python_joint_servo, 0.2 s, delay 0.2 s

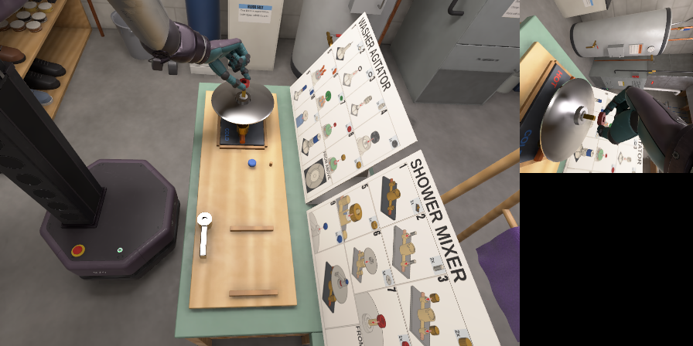R joints 38 78 30 114 -32 -43 -94, 535 29 153, 67 -23 -70, 35 94 3, 12, tips 13 27 125, 15 64 126, 7 44 66, -10 42 59, -21 41 53. Torso joints 901. Base. Camera 506 -571 668, 10 53 -84, 100 -4 9
arm.servo_j([0.656, 1.364, 0.517, 1.985, -0.554, -0.756, -1.641])
arm.gripper.move(0.012)
arm.move_thumb(0.013, 0.027, 0.125)
arm.move_index(0.015, 0.064, 0.126)
arm.move_middle(0.007, 0.044, 0.066)
arm.move_ring(-0.010, 0.042, 0.059)
arm.move_little(-0.021, 0.041, 0.053)
torso.move(0.901)
base.move(0.000, 0.000, 0.000)

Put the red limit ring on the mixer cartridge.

arm.servo_j([0.676, 1.386, 0.515, 1.963, -0.621, -0.729, -1.619])
arm.gripper.move(0.000)
arm.move_thumb(0.015, 0.035, 0.123)
arm.move_index(0.016, 0.056, 0.124)
arm.move_ring(-0.010, 0.041, 0.058)
arm.move_little(-0.021, 0.041, 0.054)
